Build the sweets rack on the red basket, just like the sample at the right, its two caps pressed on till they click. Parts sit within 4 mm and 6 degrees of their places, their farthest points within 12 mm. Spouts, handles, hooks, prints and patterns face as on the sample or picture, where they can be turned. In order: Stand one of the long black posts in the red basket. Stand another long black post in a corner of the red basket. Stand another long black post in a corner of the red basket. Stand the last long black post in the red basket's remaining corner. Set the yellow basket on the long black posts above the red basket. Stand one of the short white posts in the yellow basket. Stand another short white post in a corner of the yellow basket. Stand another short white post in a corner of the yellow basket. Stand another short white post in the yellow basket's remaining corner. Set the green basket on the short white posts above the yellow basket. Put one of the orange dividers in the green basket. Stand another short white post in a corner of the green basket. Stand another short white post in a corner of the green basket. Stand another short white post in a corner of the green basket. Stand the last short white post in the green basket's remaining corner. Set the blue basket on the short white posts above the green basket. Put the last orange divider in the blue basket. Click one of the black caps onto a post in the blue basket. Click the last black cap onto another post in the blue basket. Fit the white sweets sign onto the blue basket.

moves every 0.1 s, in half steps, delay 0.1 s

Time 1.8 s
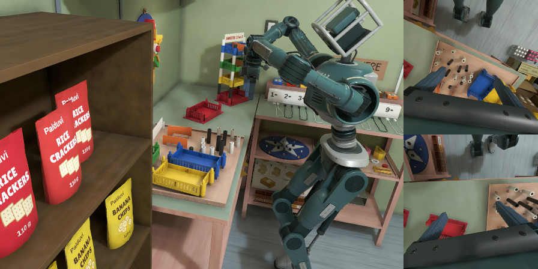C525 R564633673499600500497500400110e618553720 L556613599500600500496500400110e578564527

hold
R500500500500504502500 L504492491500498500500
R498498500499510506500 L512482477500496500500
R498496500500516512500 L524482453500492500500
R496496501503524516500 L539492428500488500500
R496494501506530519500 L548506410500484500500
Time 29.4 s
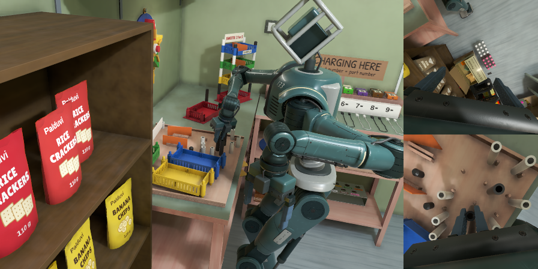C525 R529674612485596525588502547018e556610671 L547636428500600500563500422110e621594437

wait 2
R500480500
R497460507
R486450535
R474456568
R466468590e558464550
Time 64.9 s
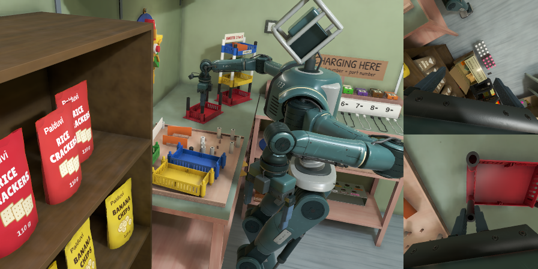C525 R510662699498600501528499596018e586599690 L547636428500600500563500422110e621594437

hold
hold
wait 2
R500502500500500498510
R500502500500500498508
hold
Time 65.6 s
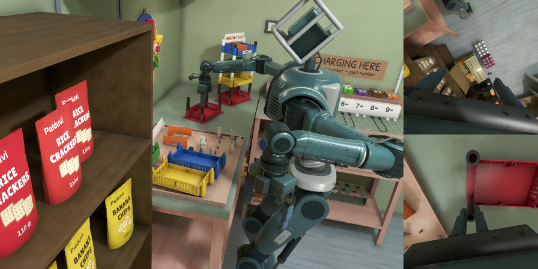C525 R510663699499600501528499596025e585599690 L547636428500600500563500422110e621594437

hold
R500496500
R500482500
R500468500
R500464500
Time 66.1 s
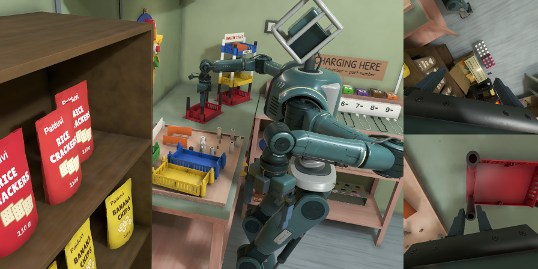C525 R510660699499600501528499596026e586598690 L547636428500600500563500422110e621594437

R500470498
R500482498
hold
R500500500
R500500500500500500474
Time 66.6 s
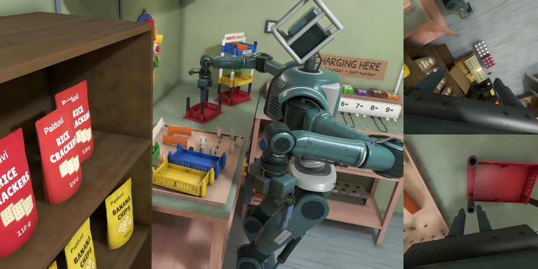C525 R510656698499600501528499596026e586597690 L547636428500600500563500422110e621594437

hold
hold
hold
hold
hold
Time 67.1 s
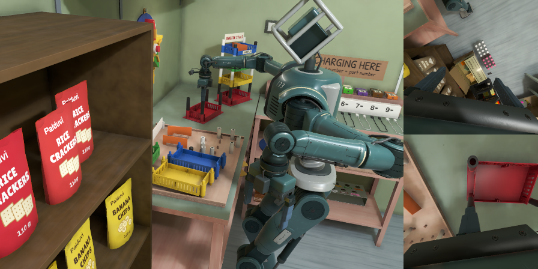C525 R510656698499600501528499596000e586597690 L547636428500600500563500422110e621594437

R500502500
R500506500
R500512500
R500516500
R500518500
R500522502
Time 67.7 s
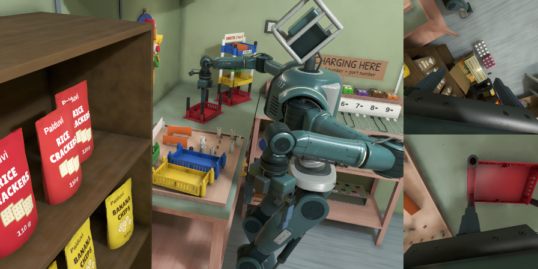C525 R510657698498600501528499596000e586598690 L547636428500600500563500422110e621594437

R502528502
R504534501
R504542501
R506548501
R509552502
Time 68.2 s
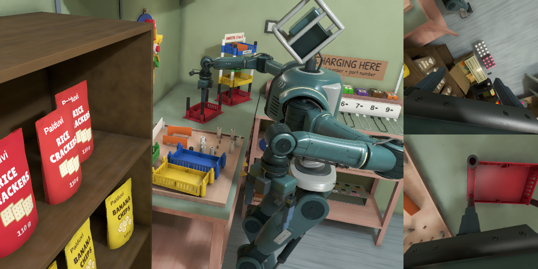C525 R510657698497600501528499596000e586598690 L548637427500600500563500422110e621594437

R509554502
hold
hold
R509556502
R509560502
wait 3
R505560505
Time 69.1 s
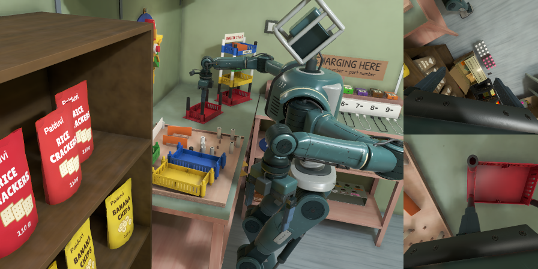C525 R511657698496600502528499596000e586598690 L548637427500600500563500422110e621594437

R503560507
hold
hold
R503560507
R502560510
hold
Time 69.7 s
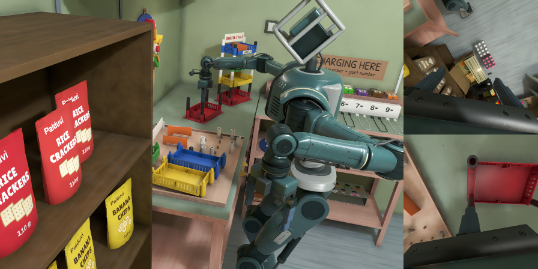C525 R510657698497600501528500596000e586598690 L548637427500600500563500422110e621594437

hold
R501536506e498502500
R499516504e498494500
R498506502
R498498500
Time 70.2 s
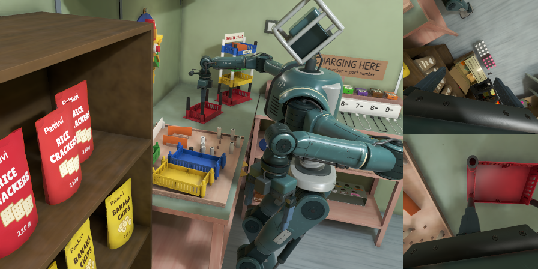C525 R510657699499600501528500596000e585597690 L547636428500600500563500422110e621594437

R498484490500498502500
R499468474501494504500
R501470439501486504500
R501484406501480504500
R500498388501476504500
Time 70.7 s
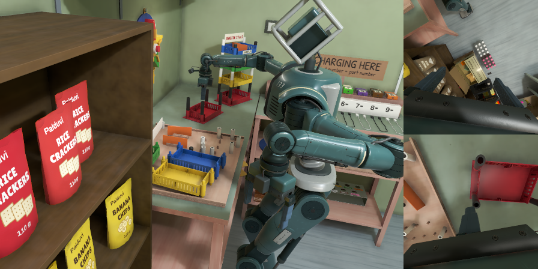C525 R510652690497600501522500598000e587596690 L547636428500600499563500422110e621594437

R501506384501474504515
R499510384499472504500
R498510382499470504500e477500494
R501510384499470504500e470498491
R501508386499470506500e463498487
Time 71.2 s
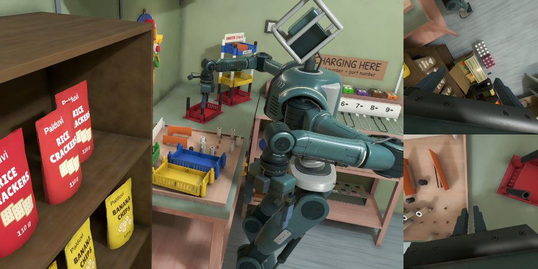C525 R510653659492600501497499600015e582596689 L547636428500600499563500422110e621594437

R501510386499470506500
R500508382497468507500
R500510382497468507500
R501508384497468505500
R501508384497466505500e435502459
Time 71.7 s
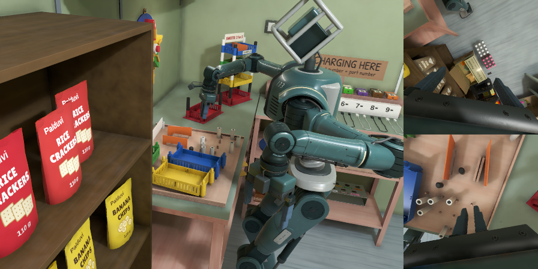C525 R510655628487599497469499595015e569597682 L547636428500600499563500422110e621594437

R500508382497466505500
R500508382495466505500
R501508384495466505500
R501508384495468507500
R501508384495468507500
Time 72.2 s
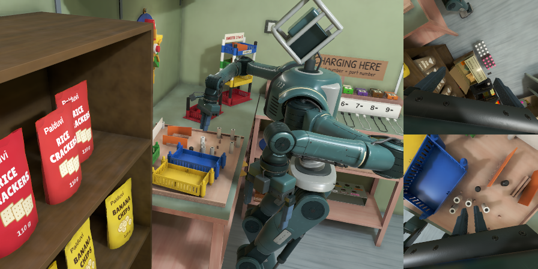C525 R510657600485598490443500582015e555599671 L547636428500600499563500422110e621594437

R500508382495468505500e441504422
R501508384496470503500e447506420
R502508382496470503500e452512415
R504508381494470503500e457510408
R505510383494470503500e465514409
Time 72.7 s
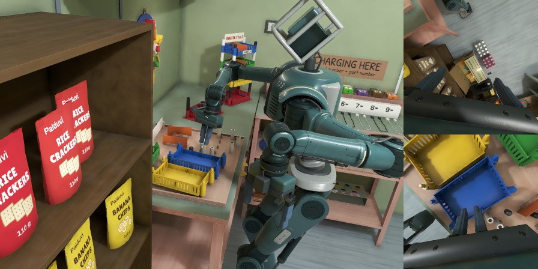C525 R511659566486597482421500561015e538602646 L547636428500600499563500422110e621594437

R503508384494472503500e470512406 Le500506502
R503508384494474503500
R503510387496476503500
R502510400496480503500
R501514420496486503500
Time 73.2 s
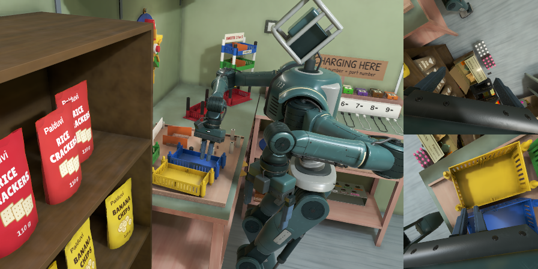C525 R512662536489596475408500540015e532605621 L547636428500600499563500422110e621594437

R500516447496492501500
R500516469498496500500
R501512486
hold
hold
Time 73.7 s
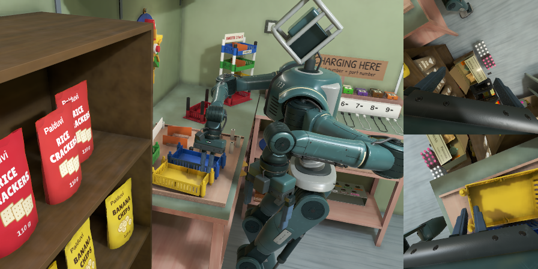C525 R512665525490596473406500535015e532607613 L547636428500600499563500422110e621594437

hold
hold
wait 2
R500520500
R500540498498502502500
R502550498
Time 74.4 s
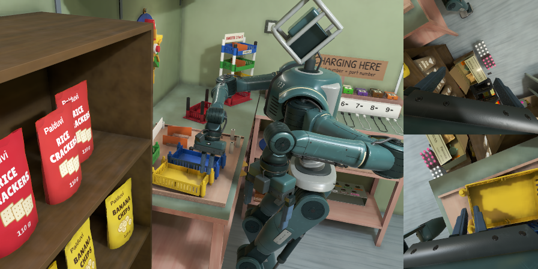C525 R512669525489596473407499536015e532609613 L547636428500600500563500422110e621594437

R500546498
R500538500
R500528500
R500516500
hold
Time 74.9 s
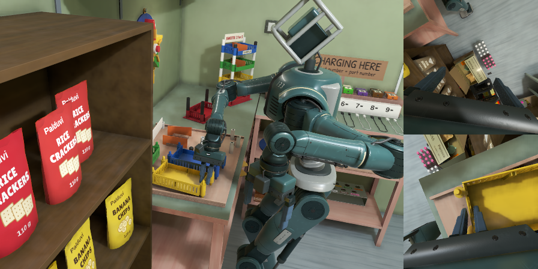C525 R512678525488595473407499536015e533614613 L547636428500600500563500422110e621594437

hold
R500500500500500500485
hold
hold
hold
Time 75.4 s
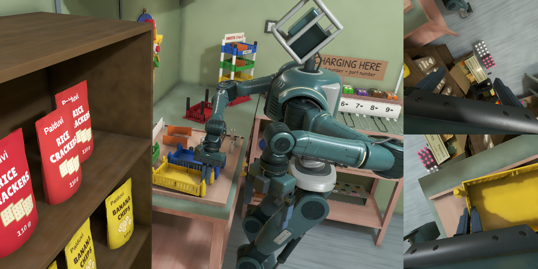C525 R512678525488595472407499536003e533614613 L547636428500600500563500422110e621594437

hold
hold
R500480502
R500454502
R498424509500502500500
R493406520500506500500
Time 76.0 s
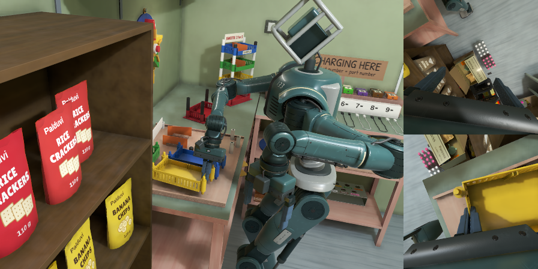C525 R512669526488595472407499537002e532609614 L547636428500600500563500422110e621594437

R488408543500514500500
R484420566500520500500
R478442588500526500500
R474460600502528500500
R471474607502528500500
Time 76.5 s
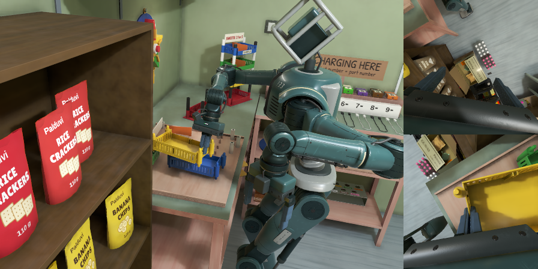C525 R507651544484595475416499554002e533599631 L547636428500600500563500422110e621594437

R473478605500528500500
R473480607500530500500
R473480609502530500500
R473480607502530500500
R471480607502534502500
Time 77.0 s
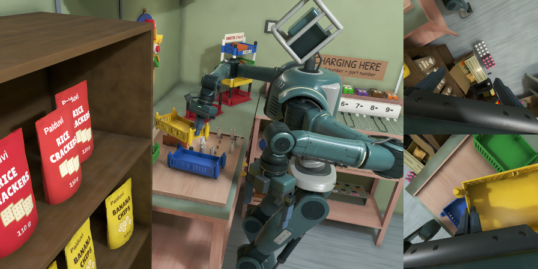C525 R500645572478595480433500574002e541596653 L547636428500600500563500422110e621594437

R473480607500534502500
R473478609500534500500
R478480610500534500500
R480482612500536500500
R486484610500534500500
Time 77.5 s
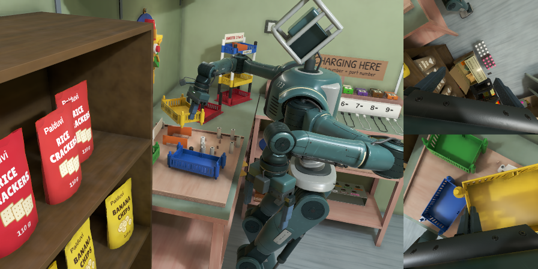C525 R494640601472595488460500591002e552594669 L547636428500600500563500422110e621594437

R492484609500534498500
R500488610502536498500e551490543
R505492613502536500500e555490543
R511496614502534500500e561496544
R515496611500532500500e562498539
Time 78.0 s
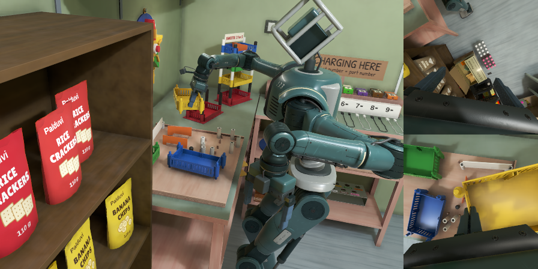C525 R494637631471596497490501600002e567593681 L547636428500600500563500422110e621594437

R519500610500534500500
R522498608502534500500
R525498611502532500500
R525500611502532500500
R524502609502530500500
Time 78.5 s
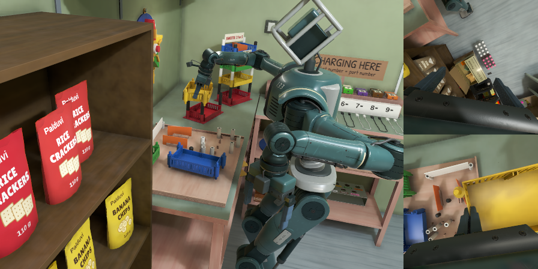C525 R500637660471596505520501598002e583594689 L547636428500600500563500422110e621595437

R524500609502530500500
R523500612500528500500e549496513
R523500612500528500500
R524506609502526500500
R525514601502524500500
